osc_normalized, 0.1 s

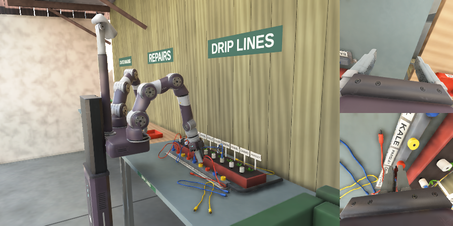R 419 -258 98, 24 -17 -96, 84 54 12, 11. L 323 433 155, 0 0 -100, 0 100 0, 94. Base. Camera -391 -1460 636, 45 88 -17, 89 -46 -4

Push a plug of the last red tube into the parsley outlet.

[0.036, -0.006, -0.022, -0.092, -0.035, 0.052, 1.00, 0.000, 0.000, 0.000, 0.000, 0.000, 0.000, -1.00, 0.000, 0.000, 0.000]
